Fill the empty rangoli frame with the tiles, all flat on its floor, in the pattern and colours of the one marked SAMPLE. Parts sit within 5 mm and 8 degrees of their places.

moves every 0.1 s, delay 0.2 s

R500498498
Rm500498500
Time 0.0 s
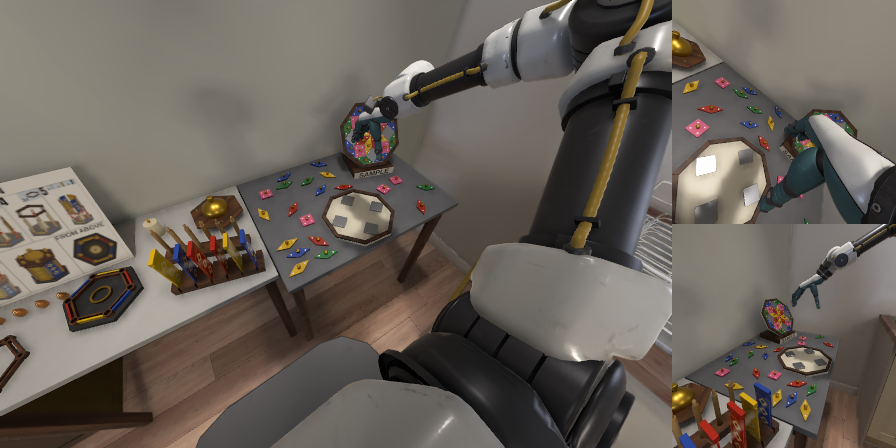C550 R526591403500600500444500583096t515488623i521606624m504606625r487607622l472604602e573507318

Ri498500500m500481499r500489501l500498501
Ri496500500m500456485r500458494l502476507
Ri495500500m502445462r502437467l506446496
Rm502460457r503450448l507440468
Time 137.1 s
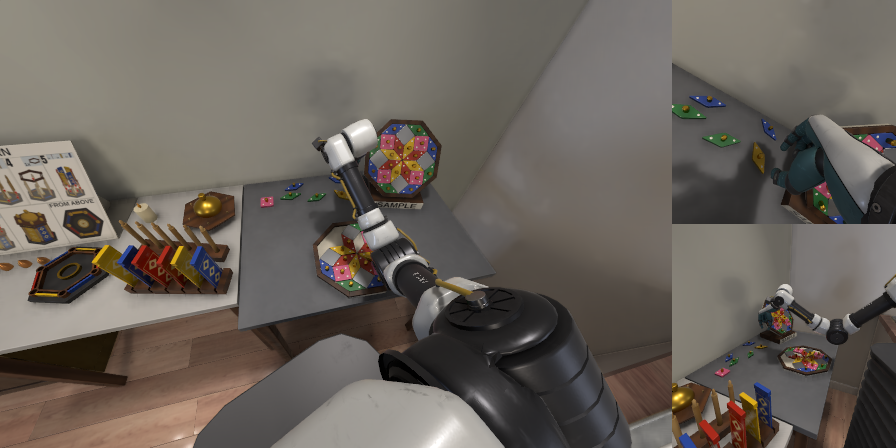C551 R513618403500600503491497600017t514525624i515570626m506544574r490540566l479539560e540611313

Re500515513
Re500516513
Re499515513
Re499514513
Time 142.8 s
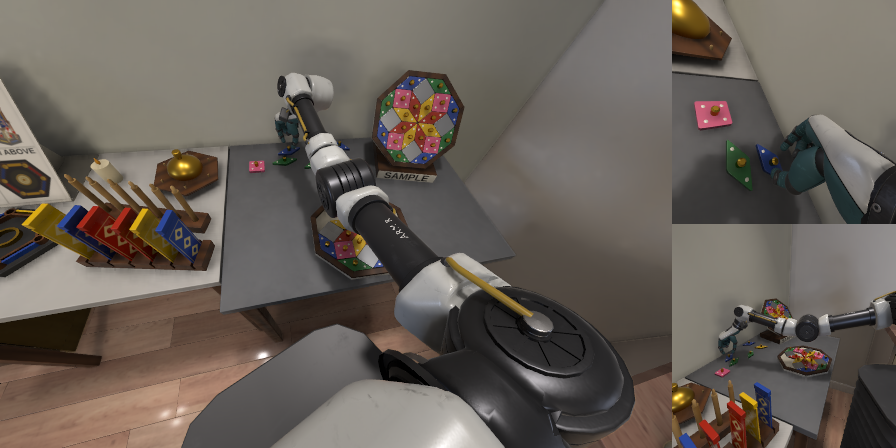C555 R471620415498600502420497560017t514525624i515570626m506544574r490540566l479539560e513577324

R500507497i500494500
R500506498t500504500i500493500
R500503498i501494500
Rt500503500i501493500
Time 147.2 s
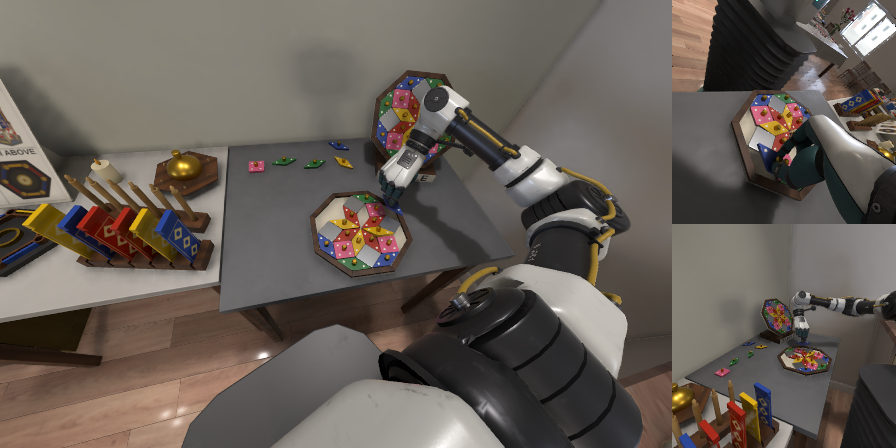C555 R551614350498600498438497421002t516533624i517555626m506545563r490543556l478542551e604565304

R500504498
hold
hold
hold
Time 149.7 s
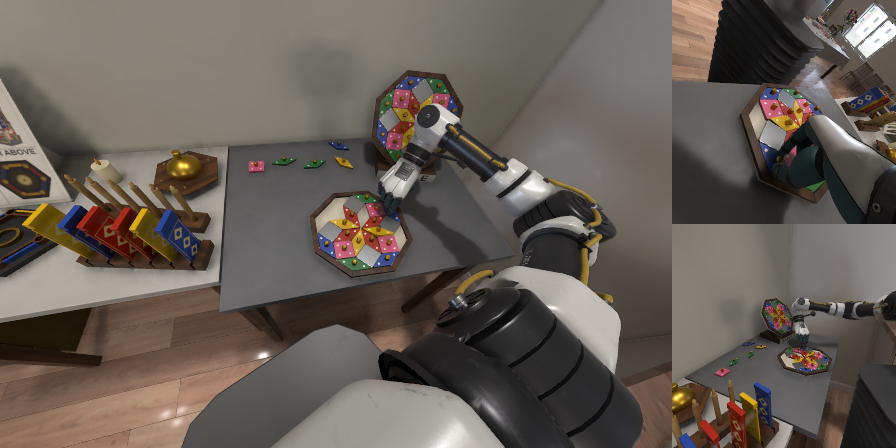C555 R551621350498600498438497422006t516530625i517557626m506545563r490543556l478542551e603570304

R500485498t500495500i499509499m500499507r500499505l500499503
R499481498t499501500i499501499m500500506r500499503l501498504
R494477501501503500500m500500506r500501504l501498503
R487476503500506501500m500500505
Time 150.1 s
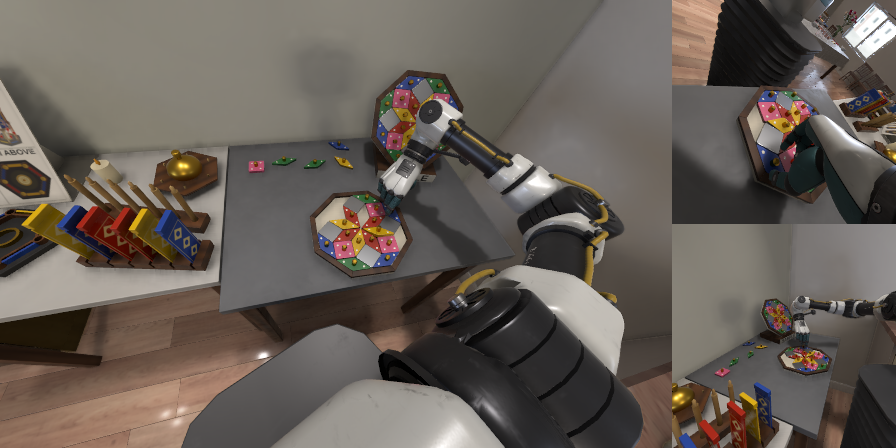C555 R551616350499600498438497422019t515522625i515570626m506543569r490541561l478540555e604567304

R477475506500510501500m500500502r500501503l500500502
R469476508500514500500m500501502r500500502
R463477510500517500500l500500501
R460477511500518500500r500499501l500500501
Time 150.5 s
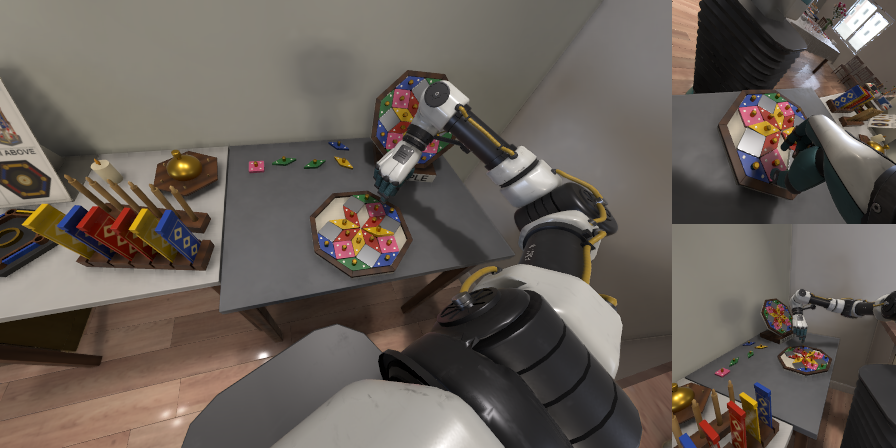C555 R543607352498600498428497430017t515524625i515570625m506543573r490541564l479539558e600570307

R458476512500519500500r500499501
R457476513500519500500
R458479512500519500500
R458483512501519500500
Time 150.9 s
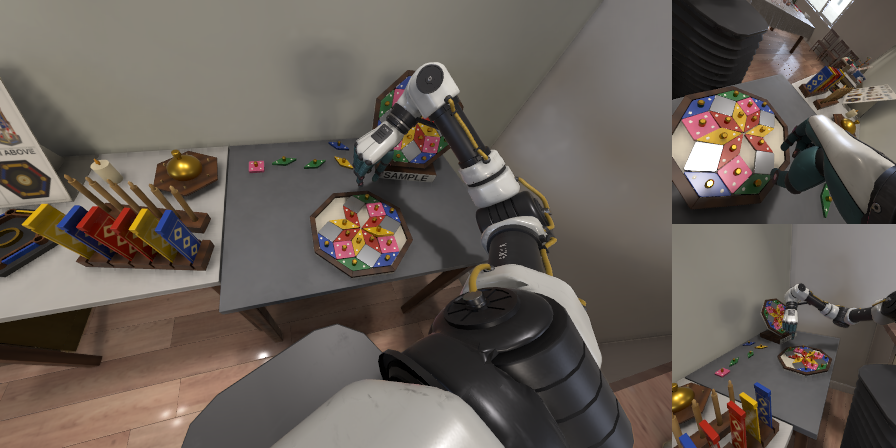C555 R527598357497600498413497451018t515524625i515570625m506544574r490540566l478539559e588582313

R458490512501519500500
R458495512501519500500
R458498512500519500500
R458498512500520500500
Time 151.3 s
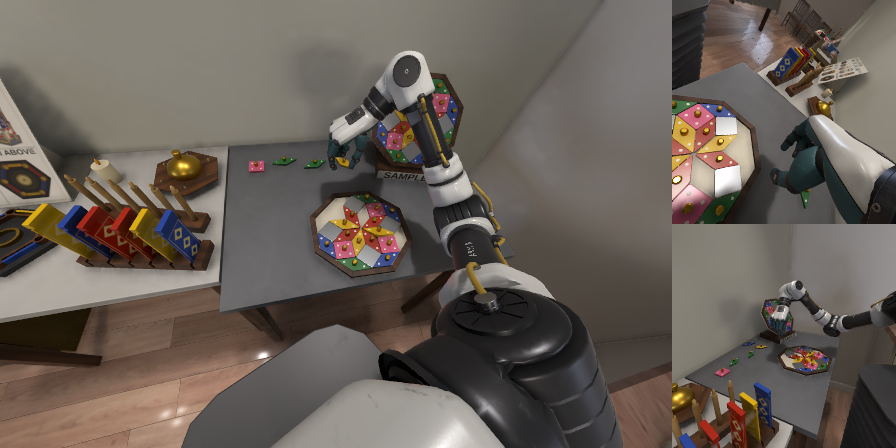C555 R510594363497600499403497476017t515524625i515570625m506544574r490540566l478539559e570591318

R457499512501520501500
R458499512501519500500
R458498512501519500500
R458498512501519500500
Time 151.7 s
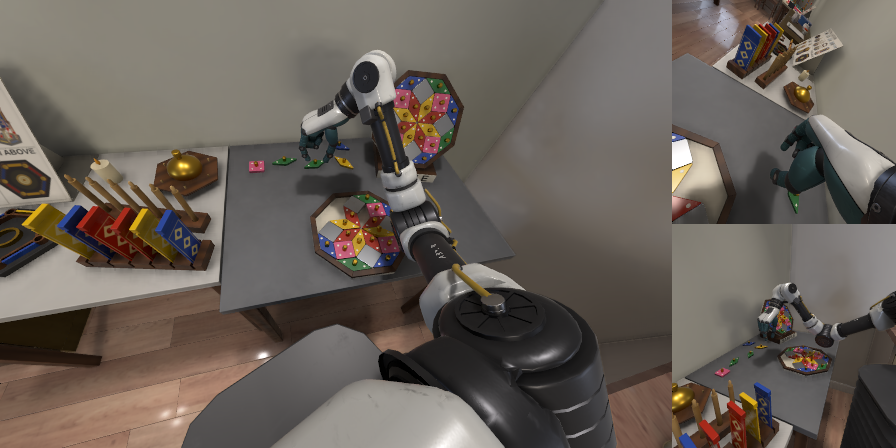C555 R493594368497600500400497503017t515524625i515570625m506544574r490540566l478539559e548599318

R459499512501519500500
R459499512501519499500
R461499511501517499500
R465498509501515500500
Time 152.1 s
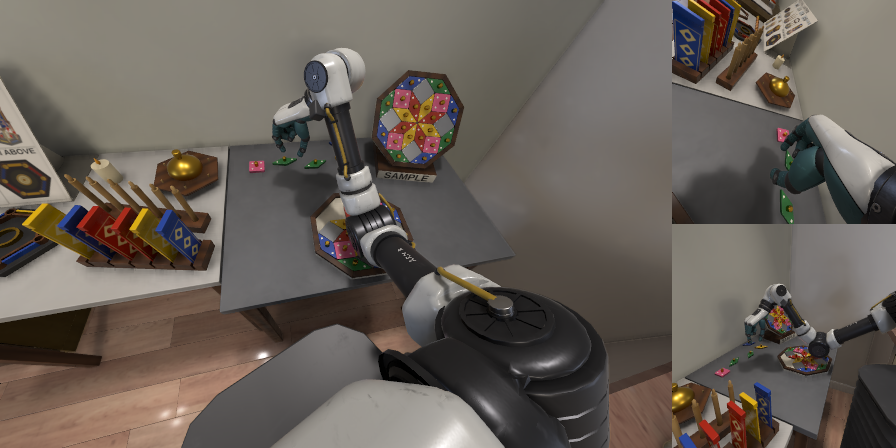C555 R474594374497600500405497532017t515524625i515570625m506544574r490540566l478539559e524600315

R474499508501512500500
R482499505501509500500
R491499502
R496498500501502500500
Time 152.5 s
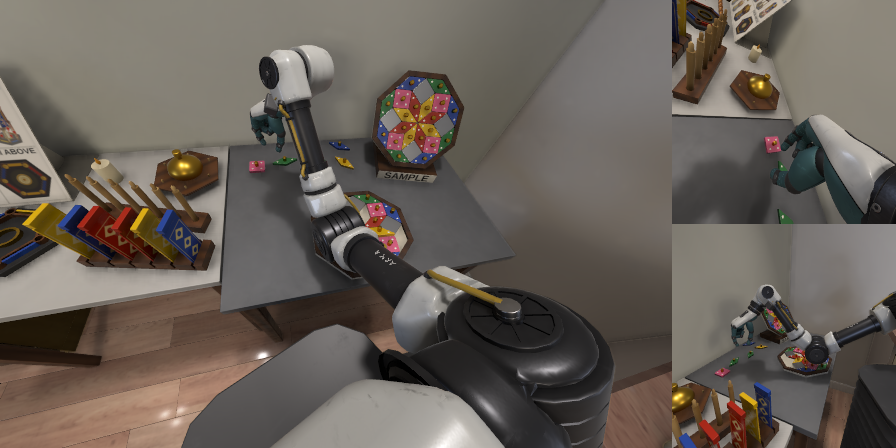C555 R465594377497600501411497546017t515524625i515570625m506544574r490540566l478539559e511598311

hold
hold
hold
B501497505
B504491519
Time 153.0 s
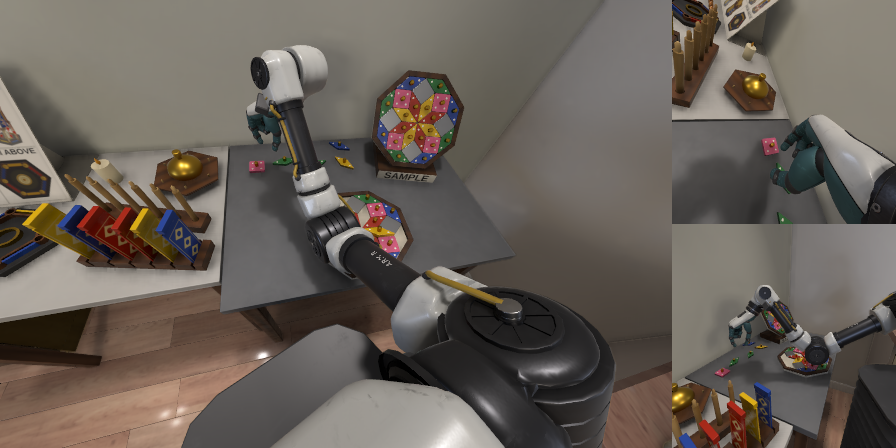C555 R464594377497600502412496547017t515524625i515570625m506544574r490540566l478539559e509598311

B509482537
B512476550
B512474553
B510479544
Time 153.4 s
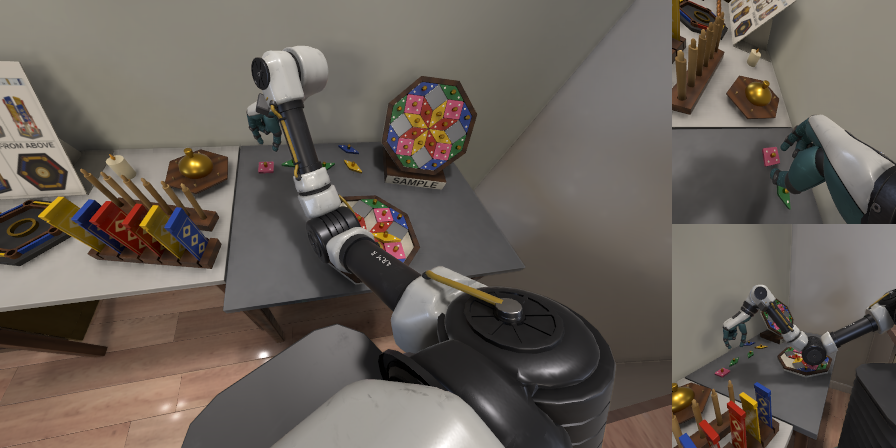C555 R464594378497600502412496547017t515524625i515570625m506544574r490540566l478539559e510598312

B506488526
hold
hold
hold
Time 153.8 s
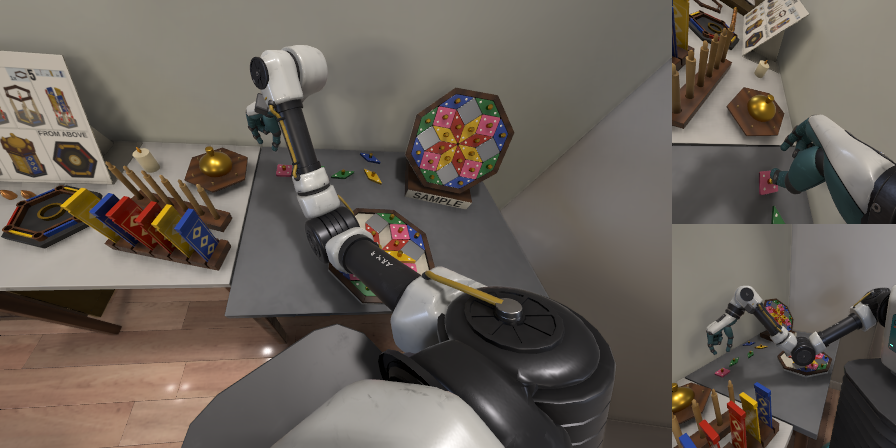C555 R464594376497600502412496547017t515524625i515570625m506544574r490540566l478539559e509598310

hold
hold
hold
hold
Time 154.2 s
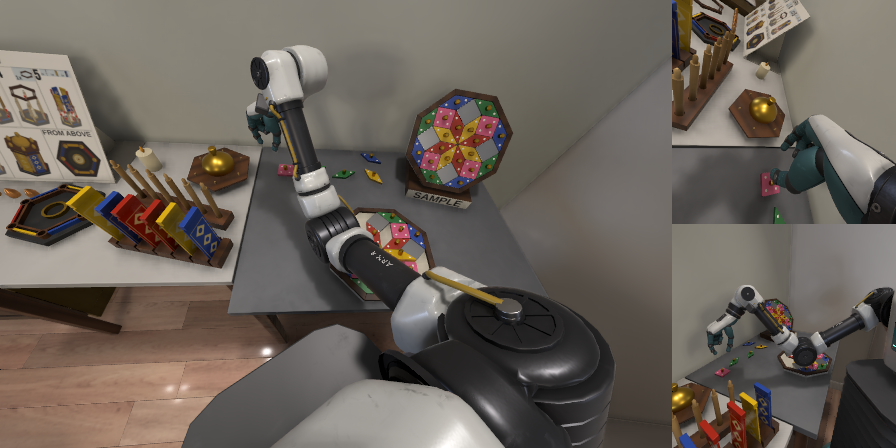C555 R464594377497600502412496547017t515524625i515570625m506544574r490540566l478539559e509598311

hold
R500499498
hold
R500500499e503497498
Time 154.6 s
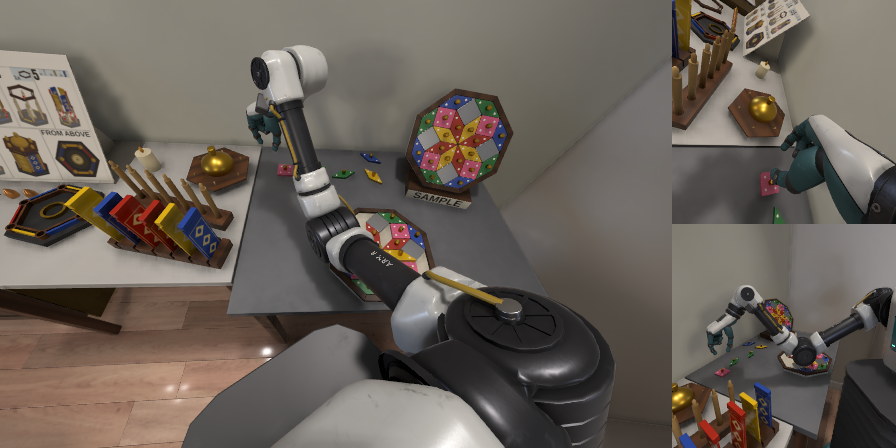C555 R464594377497600502412496547017t515524625i515570625m506544574r490540566l478539559e509598311

Re503493496
Re504490494
R500500498e505490493
Re506487492
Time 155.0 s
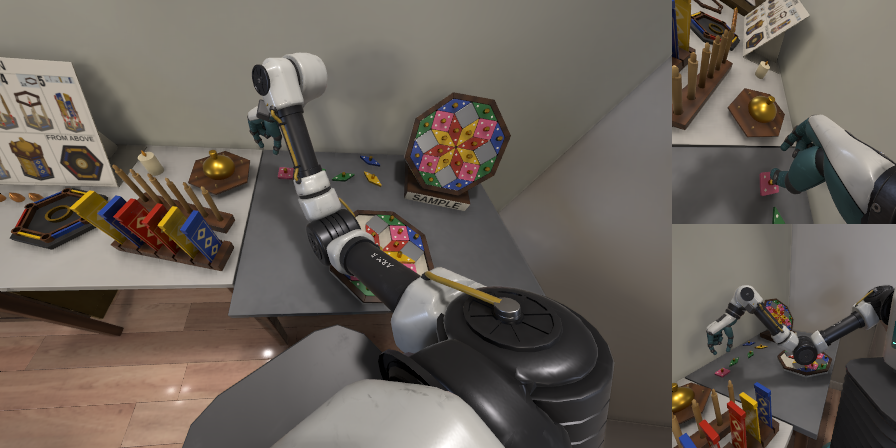C555 R463598378497600502412496547017t515524625i515570625m506544574r490540566l478539559e509599311

Re506486491
Re506484491
Re506484491
Re506483491
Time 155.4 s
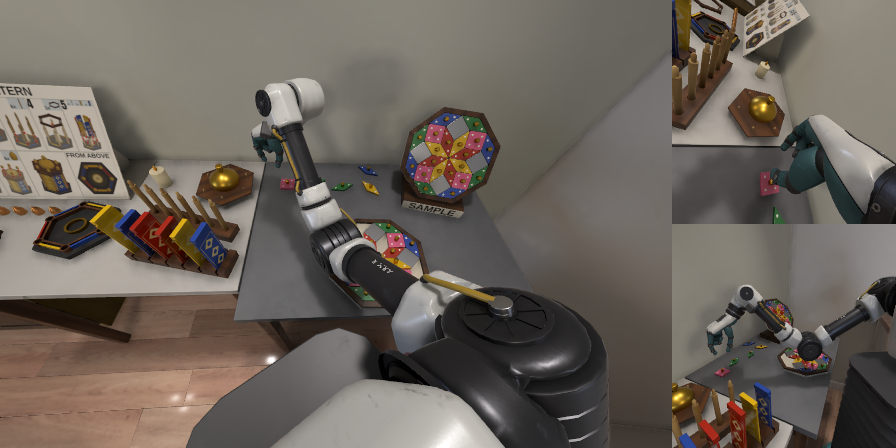C553 R461608382497600502411496546017t515524625i515570625m506544574r490540566l478539559e509604311

Re506482491
Re506481491
Re505481492
Re505482493
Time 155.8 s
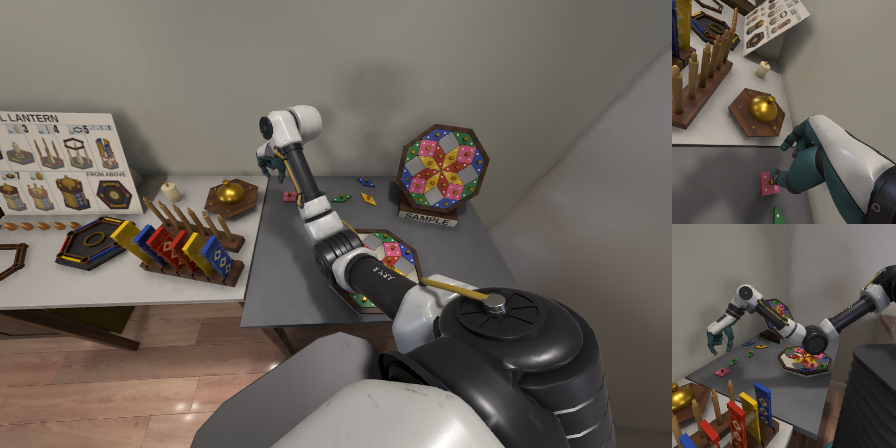C551 R458617385497600502411496546017t515524625i515570625m506544574r490540566l478539559e509606310

R500498499e504484494
Re503486496
Re502489497
Re502491497
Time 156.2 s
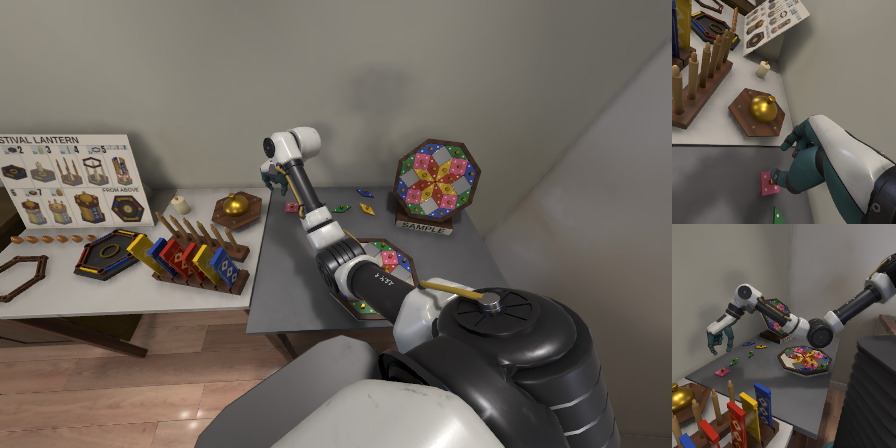C550 R457625388497600502411496546017t515524625i515570625m506544574r490540566l478539559e509608310

R499497498
hold
hold
R500497499
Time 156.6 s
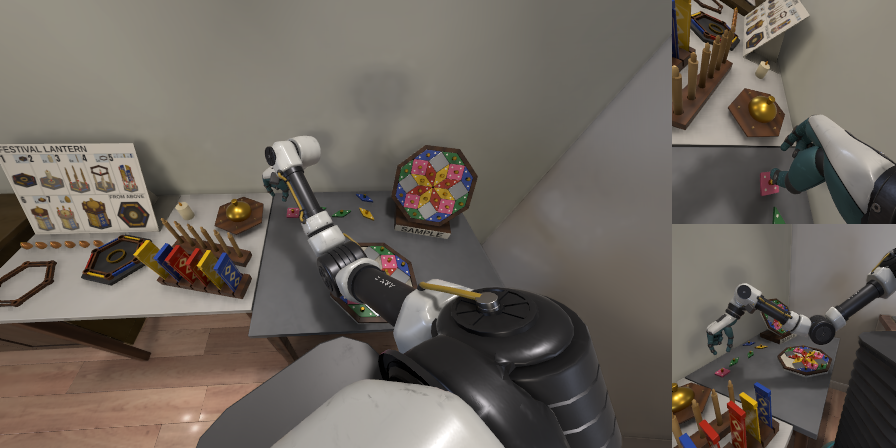C550 R456629388497600502411496546017t515524625i515570625m506544574r490540566l478539559e508608310

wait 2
R501500501500502500500
R502504504500505500500
R504510507500509500500
R505514509500512500500
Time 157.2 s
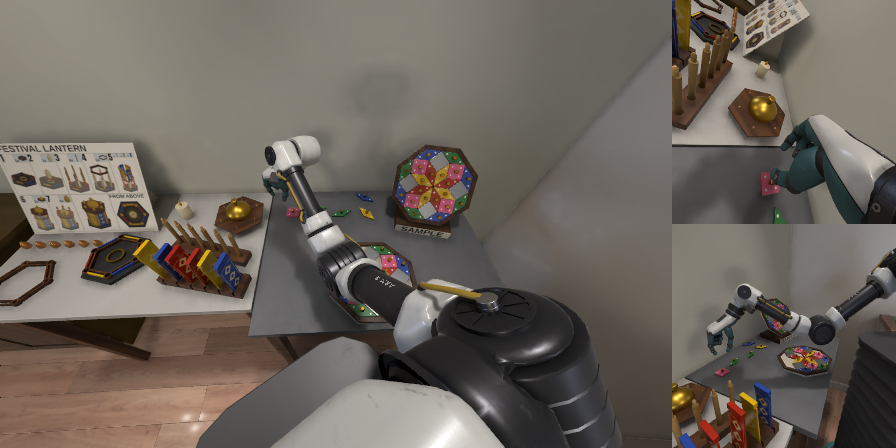C550 R456629389497600502412497548017t515524625i515570625m506544574r490540566l478539559e509608310

R507517511500514500500
R507519513500516500500
R508520514500517500500
R507519513501516500500
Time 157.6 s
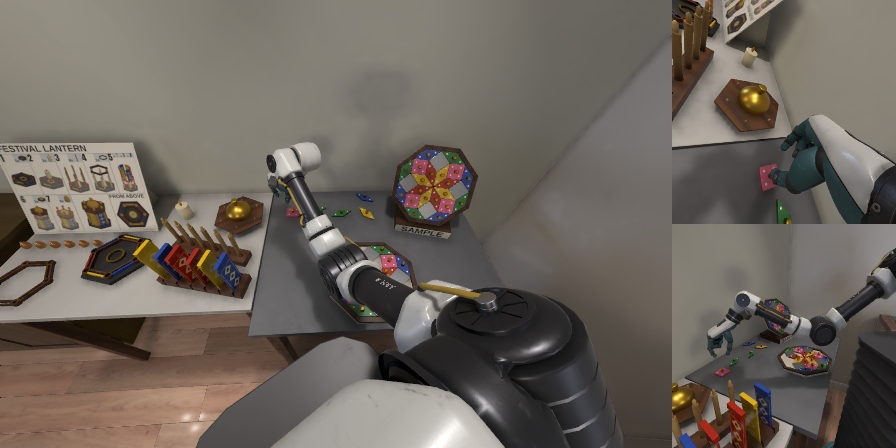C550 R458635393497600502421497562017t515524625i515570625m506544574r490540566l478539559e509610308

R507517512501515499500
R506515511501513499500
R504511509500511500500
R503509505500508500500
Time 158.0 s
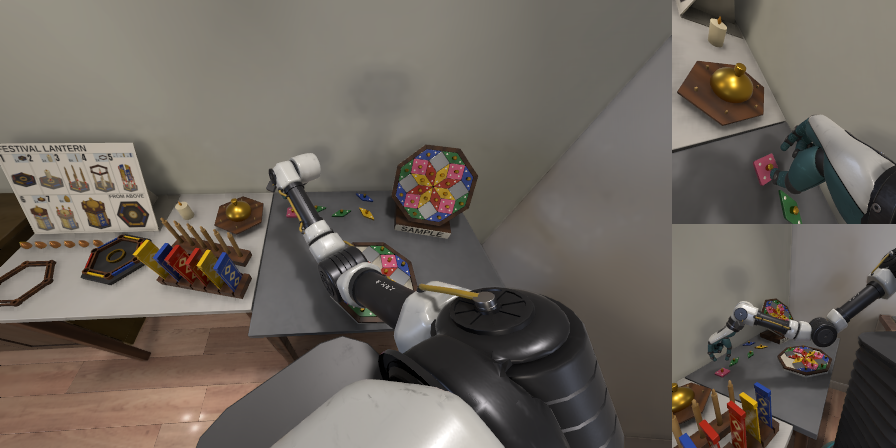C550 R461644399498600502437497578017t515524625i515570625m506544574r490540566l478539559e509610308

R502514502
R501520499
R500515499
hold
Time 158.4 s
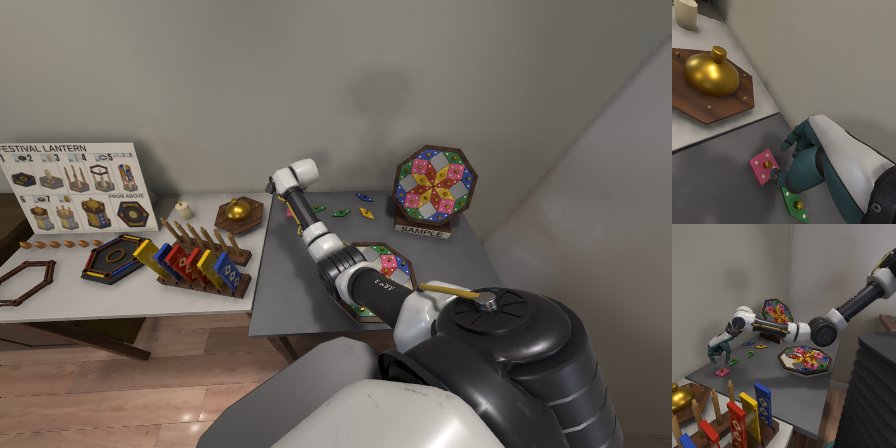C550 R463650401498600502444497583017t515524625i515570625m506544574r490540566l478539559e509610308

hold
hold
hold
R499503498t500507500i500495500
R499507498
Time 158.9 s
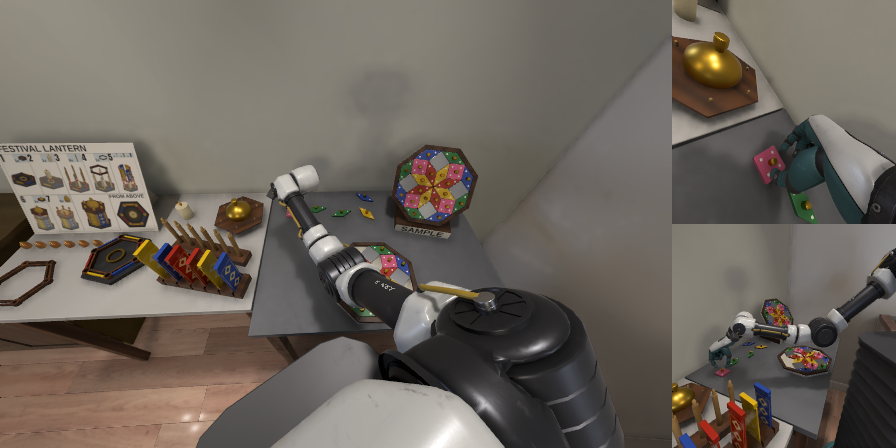C550 R463653401499600502444497583017t515524625i515570625m506544574r490540566l478539559e509610308

R499509498t500506500i500495500
R500507499t500506500i500495500
R500504499t500506500i500495500
Rt500506500i500494500
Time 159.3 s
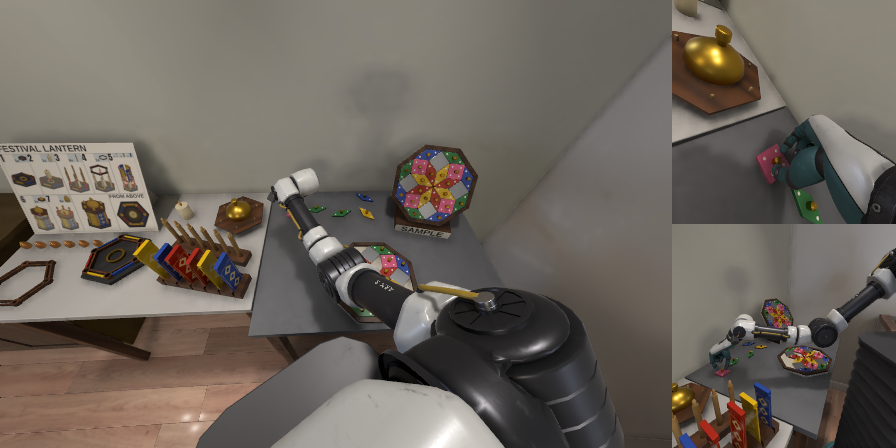C550 R462657401499600502444497583007t515532625i515564626m506544574r490540566l478539559e509610307

Rt500506500i501494500
Rt500502499i500497499
Rt501506498i501495498m500500499
Rt501510496i502491497m500500497r500500497l501501498
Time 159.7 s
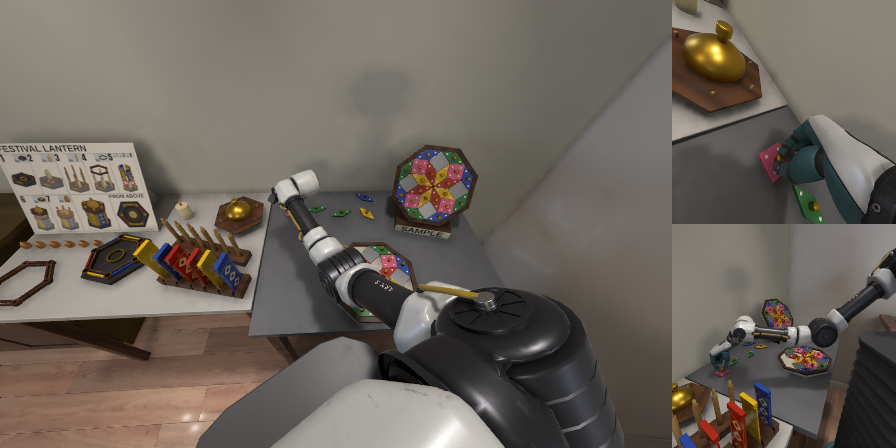C550 R462657401498600502444497583001t515536625i515560626m506544574r490540566l478539559e509610307

hold
Ri501491497m500500497r500500497l501501497
Rm500500497r500500497
R500496499m500500497l500500498
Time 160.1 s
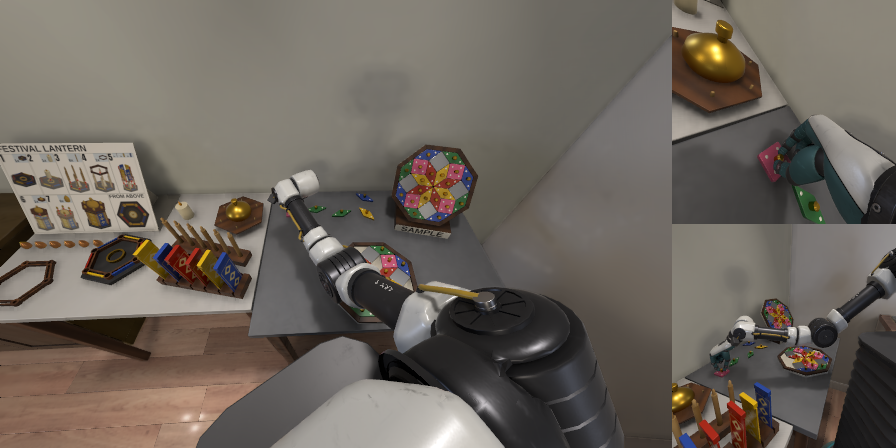C550 R462657401499600502444497583000t515537624i516560626m506544571r490540563l479540557e509610307

R500492499501500500500m500500497r500500497l500500498
R500486499
R500480498m500500497r500501497l500501498
R502475495
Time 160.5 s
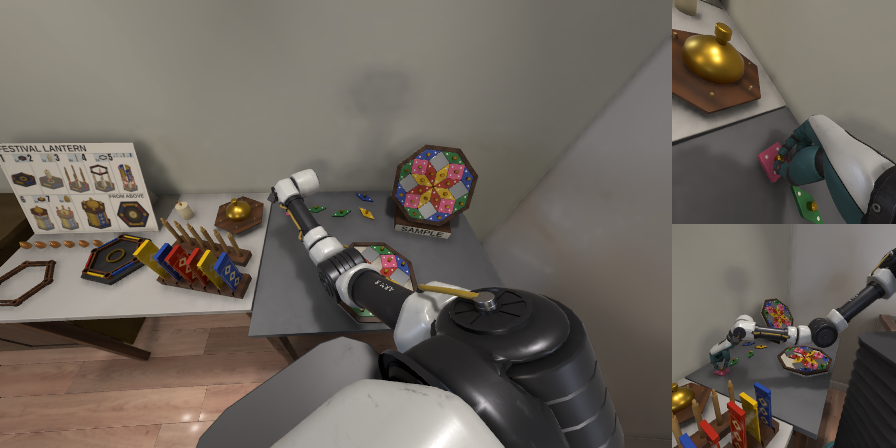C550 R463655401499600503444497583000t515537624i516559625m506544568r490540560l479540554e509611307

R508474490m500500497r500501498l500501498
R516478482500501500500
R524482475m500501497r499501498l500501498
R531488468
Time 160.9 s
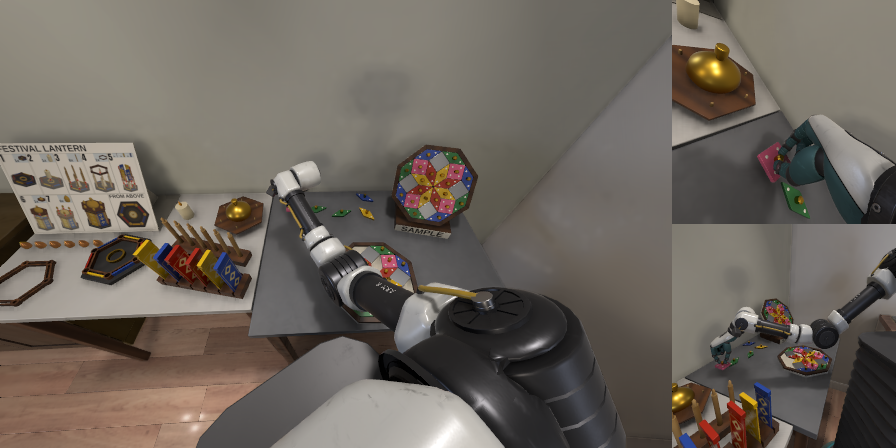C550 R466646398498600503445496583000t515537624i516559625m507544565r490541557l478541552e511614305

R535493464499501500500
R537497461
R537498461499501500500
R537499461500501500500
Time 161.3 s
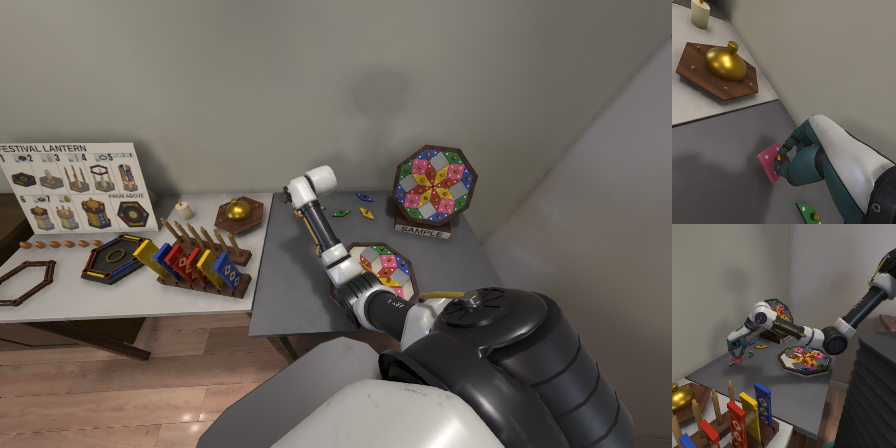C550 R479643385498600503446496584000t515537624i516559625m507545563r490542556l478542551e523624296

R538499460500501500500
R538499460499501500500
R539500460499501500500
R538500461499501500500
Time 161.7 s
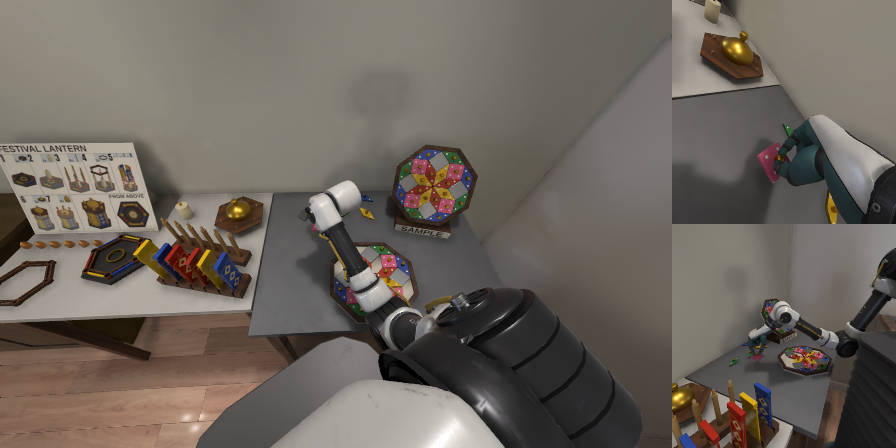C550 R496643368498600503447496585000t515537624i516559625m507545562r490542556l478542551e541630284

R538499461500502500500
R535499463
R533502466
R527506471
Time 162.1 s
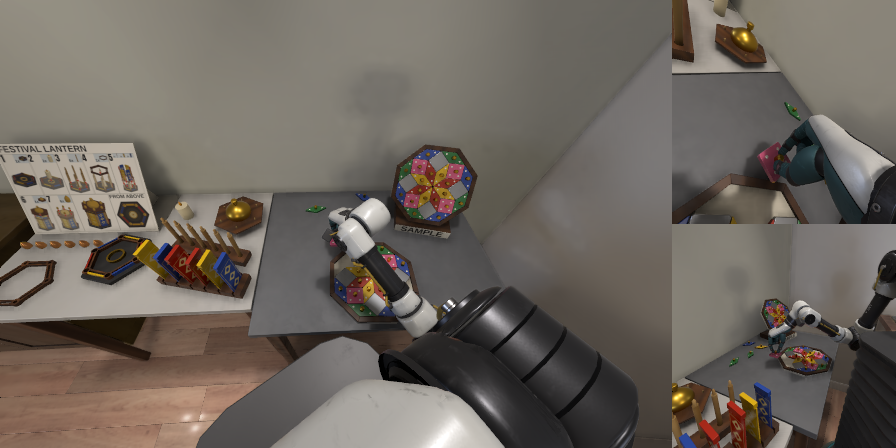C550 R510643355498600504449496586000t515537624i516559625m507545562r490542556l478542551e568627274

R519510478
R511513486499501500500
R504514494
R500511499
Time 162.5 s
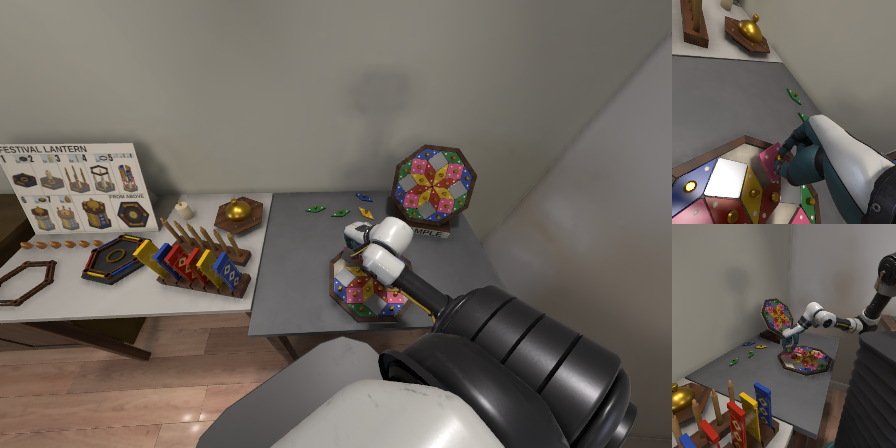C550 R518647346498600503449496586000t515537624i516559625m507545562r490542556l478542551e588617269

R498505500
hold
hold
hold
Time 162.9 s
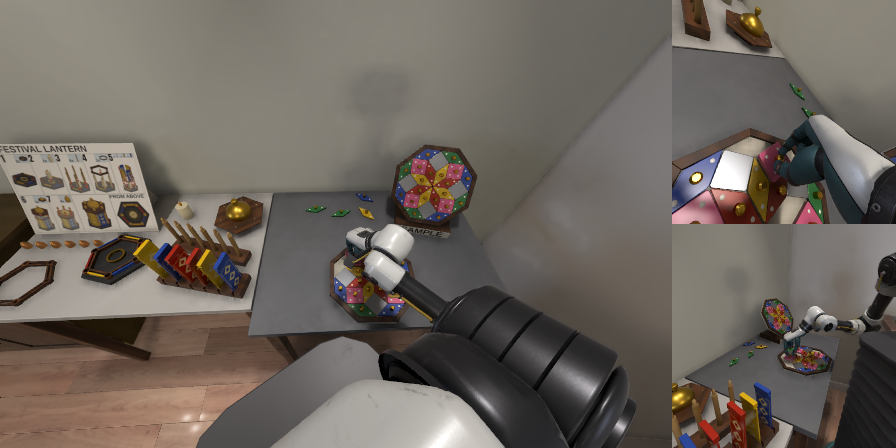C550 R519650345498600503450496586000t515537624i516559625m507545562r490542556l478542551e587618267

hold
R498499501
hold
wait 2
R499501500500499499500
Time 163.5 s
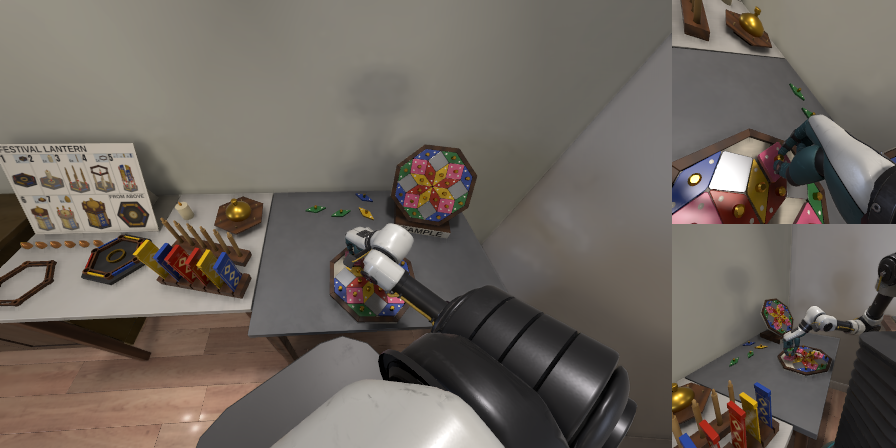C550 R519650346498600503450496586000t515537624i516559625m507545562r490542556l478542551e587619267

R499503500500498499500
R498506500
R498507500
R498507500
R499506500
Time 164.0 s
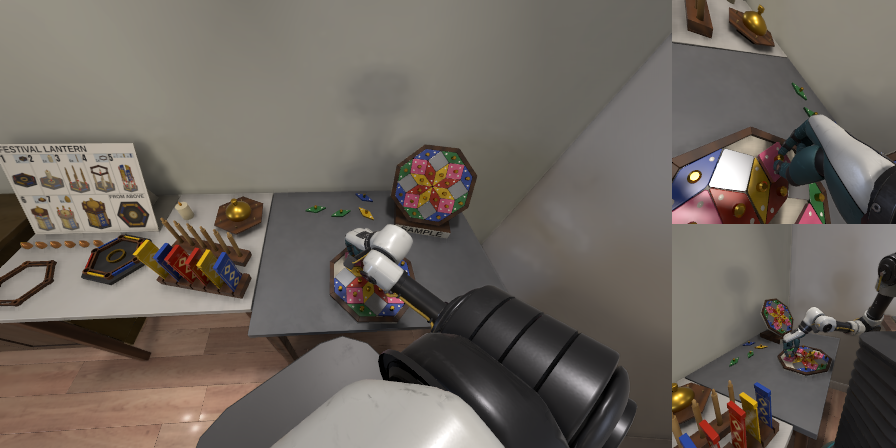C550 R518653346499600503448497585000t515537624i516559625m507545562r490542556l478542551e585620266

hold
hold
R499499499
hold
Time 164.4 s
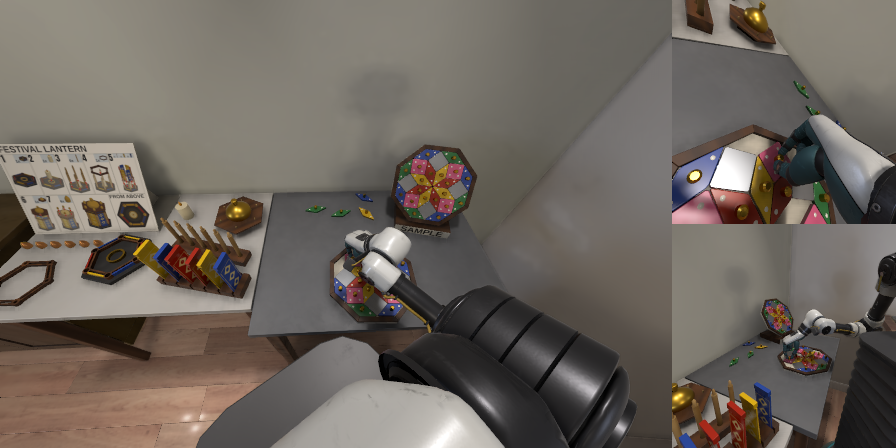C550 R519654346499600503448497585000t515537624i516559625m507545562r490542556l478542551e584621265

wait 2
Rt501507498i501493498r500501500
Rt500502499i500498499
Rt500499500i500501500r500499500
Rt500497500i500503500r500499500
R499496500t500495500i499505500
R499492500t500488500i499511500m500499505r500500503l500498504
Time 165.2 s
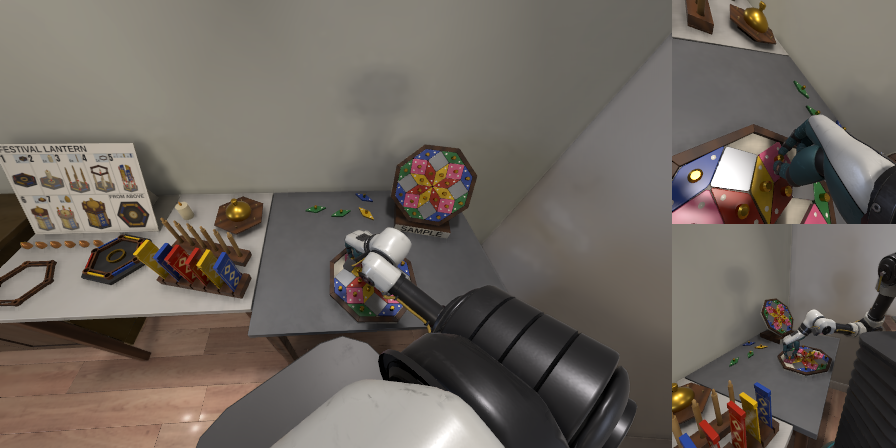C550 R519655346499600503448497585002t515535624i516561625m507545562r490542556l478542551e584621264

R499486499t500491500i499507500m500499504r500499504l500499503
R498482500500501500500m500499507r500499507l501498506
R495483507500503500500m500500504l501500503
R490486516500506500500m500501504r500500503l500500503
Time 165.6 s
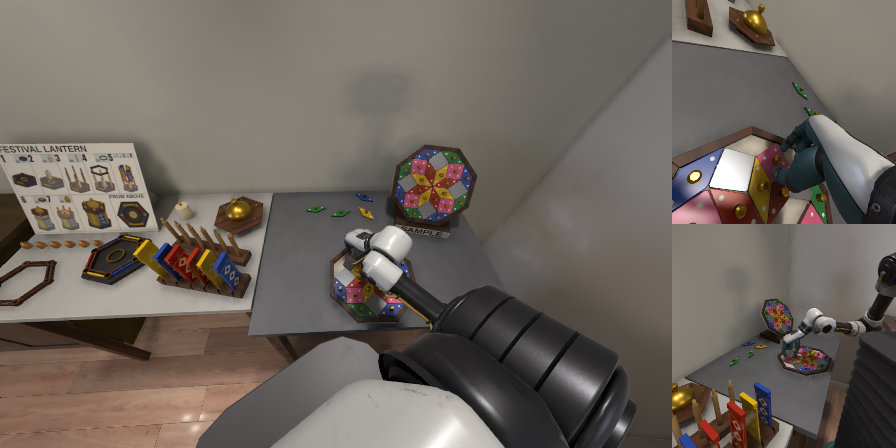C550 R519651346499600503448497586017t515525624i515570625m507544566r490541559l478540554e587619267

R485490526500511500500m500500502r500500502l500500502
R479493534500515500500m500500502r500500502
R475496541500518500500m499500502r500500502
R473498545500519500500m499500502l500500501
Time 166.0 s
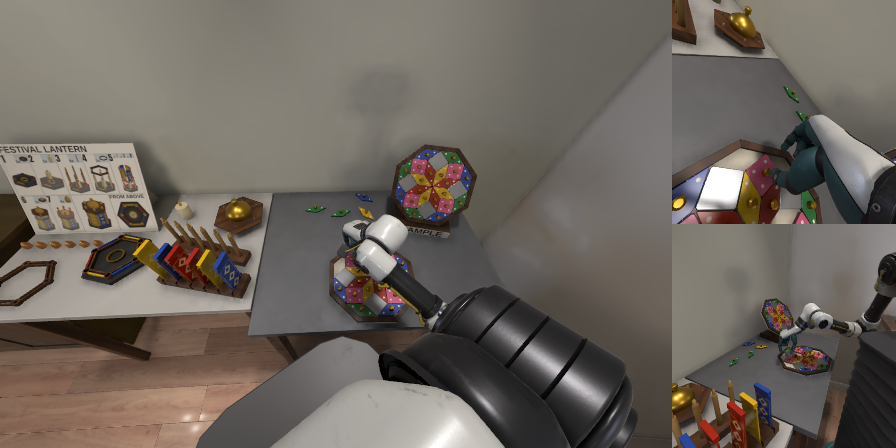C550 R515646353498600503458497591017t515524624i515570625m507544571r490540564l478540558e569628272

R473498547500520499500m500500502r500500501
R473498547501521499500
R473498547501521499500i500499500l501499501
R473498547501521500500m500500501
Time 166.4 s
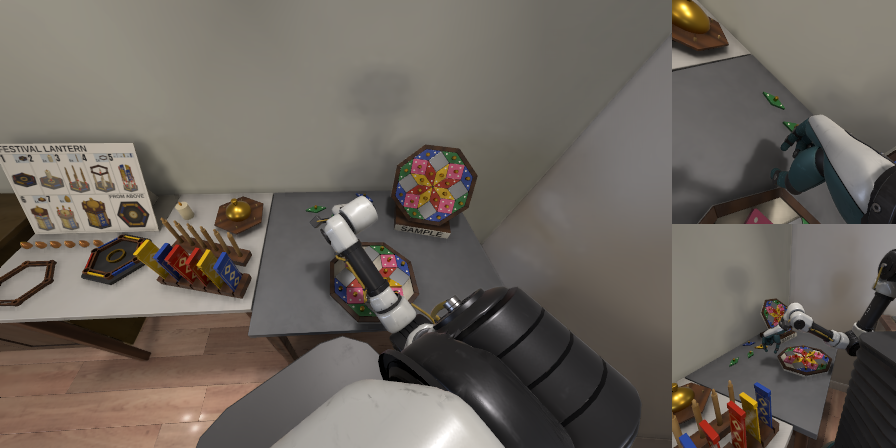C550 R505646371499600502483498599017t515524624i515570625m506544573r490540566l478540559e539631283

R473498548501521500500
R474499547501521500500
R476503544501519499500
R479508539501517499500
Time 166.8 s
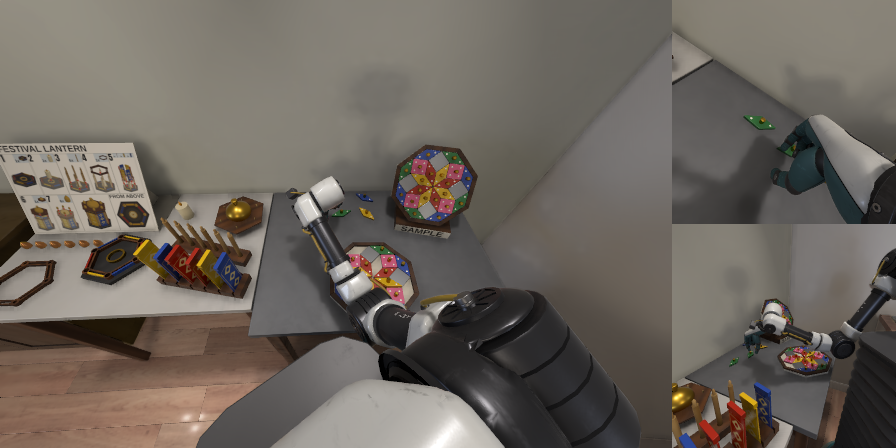C550 R492646392500600502516498599017t515524624i515569625m507544574r490540566l479539560e519622297

R484516529501513500500
R489519521501510500500
R495515510501506500500
hold
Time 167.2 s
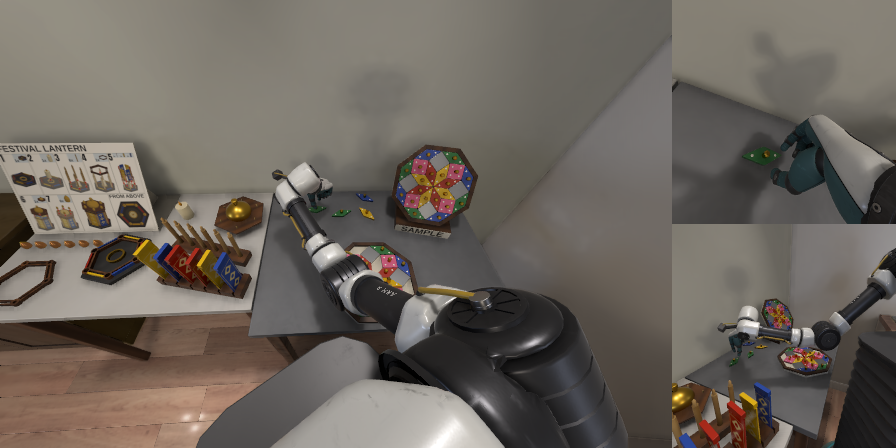C550 R486650404501600502533498594017t515524624i515569625m507544574r490540566l479539560e509611307

R501500499
hold
hold
hold
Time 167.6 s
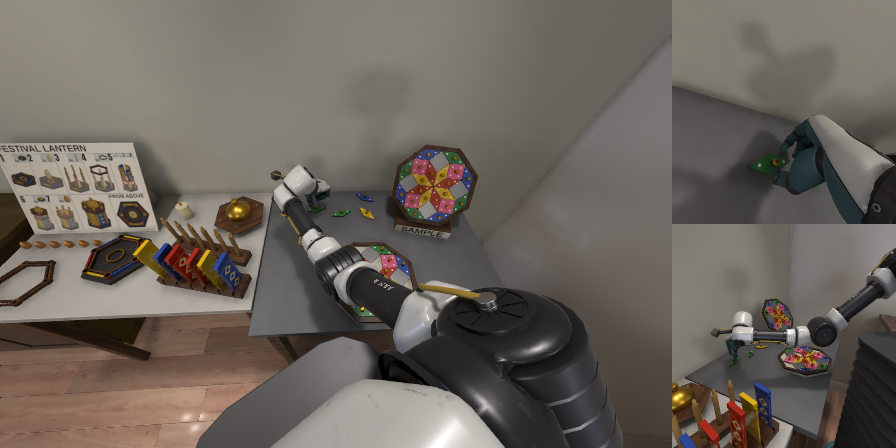C550 R485653406501600503536497593017t515524624i515569625m507544574r490540566l479539560e508609308

hold
R501498498
hold
hold
hold
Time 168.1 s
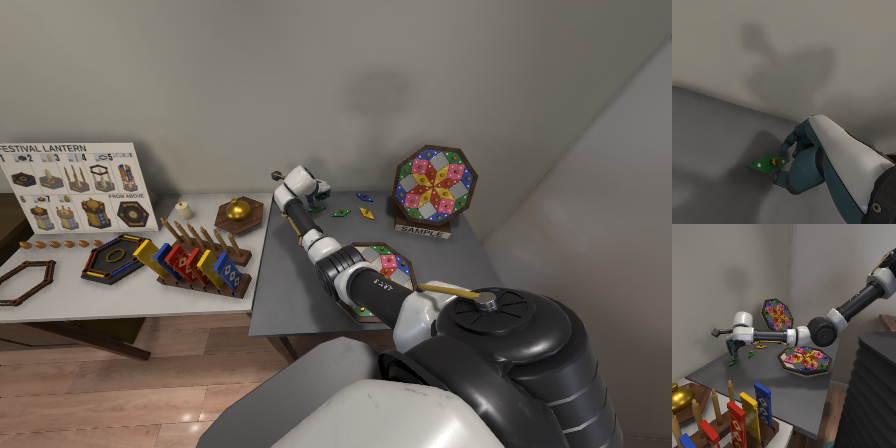C550 R485653406501600503536497593017t515524624i515569625m507544574r490540566l479539560e508610308

R500502499t500505500i500495500
R500507499
R500509499t500505500i500494500
R500507499t501504500i501494500
R500503499t500504500i501494500
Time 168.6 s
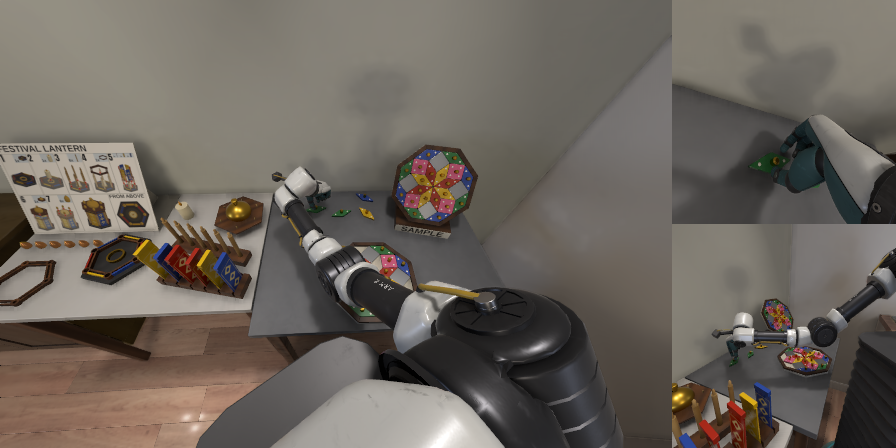C550 R485656406501600503536497593011t515528624i515565626m507544574r490540566l479539560e508610308

Rt500504500i501494500
Rt500504500i501494500
Rt500505500i500494500
Rt500503499i500496498
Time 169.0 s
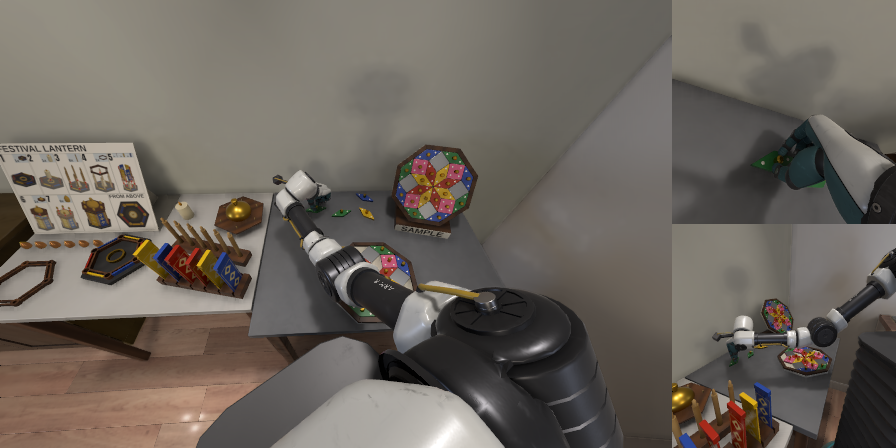C550 R485657406501600503536497593003t515533625i516559626m507544574r490540566l479539560e508610308

Rt500507497i501492496m500500497r500500497l500500498
Rt501509497i502491496l501500497
Rt501510497m500500497r500500497
Rm500500497r500500497l501501497
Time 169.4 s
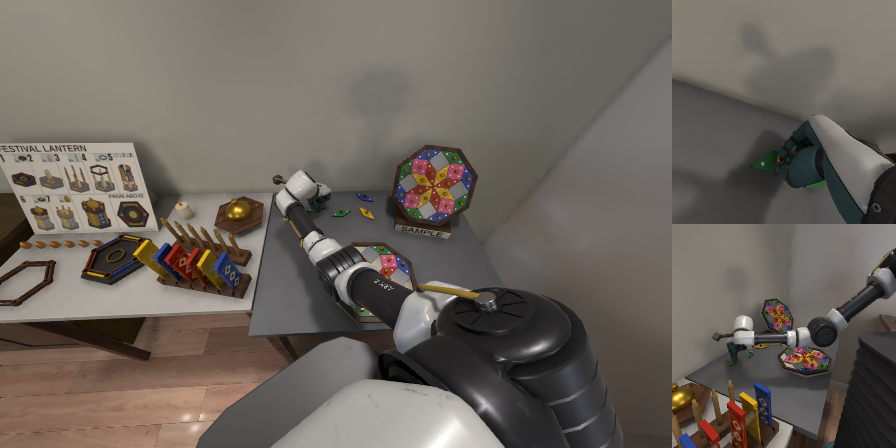C550 R485657406501600503536497593002t514533624i516556625m507544573r490540565l479539559e508610308

Rm500500497r500500497
Rm500500497r500500497l500500498
R499497498t502509498m500500497r500500497l500500498
hold
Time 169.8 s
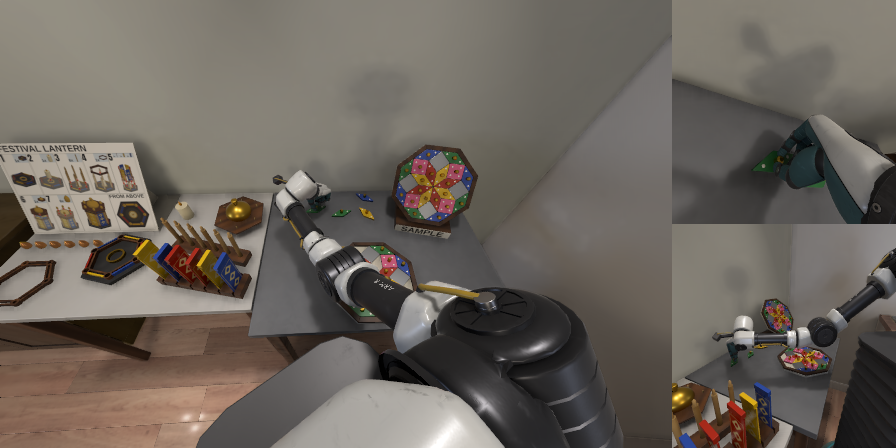C550 R485657406501600503536497593001t514534624i517557625m507544569r490540561l479540555e508610308

Rm500500497r500501497l500501498
hold
Rm500500497l500501498
hold
